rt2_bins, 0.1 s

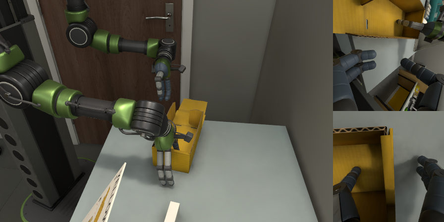R 589 -68 841, 22 -1 -98, 18 -98 6, 115, tips 0 -67 145, 12 65 147, -12 66 147. L 455 136 921, 29 -70 -65, 10 -66 75, 44, tips 0 31 129, 12 -30 130, -12 -30 131. Base. Camera 818 -578 1476, -35 72 -61, 90 43 -1

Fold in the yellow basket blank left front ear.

0 128 128 128 128 128 128 29 128 128 128 128 128 128 128 128 128 134 128 124 129 128 127 167 128 128 128 128 128 128 128 128 128 128 128 128
